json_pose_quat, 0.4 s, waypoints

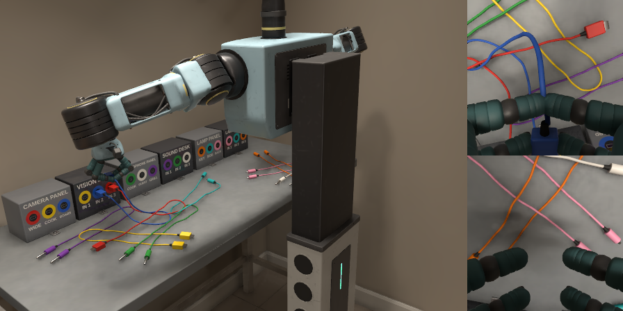R 332 -368 140, 0 0 -100, -26 97 0, 24, tips 19 -20 109, 19 20 109, -19 20 109, -19 -20 109. L 402 303 151, -1 -1 -100, 27 96 -1, 0, tips 19 4 106, 19 -5 106, -19 -15 108, -19 15 108. Base. Camera -643 980 641, 62 -71 -33, -77 -64 -4
{"right": {"position": [0.332, -0.368, 0.140], "rotation": [0.000, 0.130, -0.992, -0.001], "gripper": 0.024, "thumb": [0.019, -0.020, 0.109], "index": [0.019, 0.020, 0.109], "middle": [-0.019, 0.020, 0.109], "ring": [-0.019, -0.020, 0.109]}, "left": {"position": [0.402, 0.303, 0.151], "rotation": [0.003, -0.139, -0.990, 0.006], "gripper": 0.000, "thumb": [0.019, 0.004, 0.106], "index": [0.019, -0.005, 0.106], "middle": [-0.019, -0.015, 0.108], "ring": [-0.019, 0.015, 0.108]}, "base": [0.000, 0.000, 0.000]}

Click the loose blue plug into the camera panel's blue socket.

{"right": {"position": [0.332, -0.367, 0.140]}, "left": {"position": [0.454, 0.378, 0.076], "rotation": [-0.001, -0.005, -1.000, 0.001], "thumb": [0.019, -0.009, 0.094], "index": [0.019, 0.014, 0.086], "middle": [-0.019, 0.007, 0.085], "ring": [-0.019, -0.008, 0.085]}}
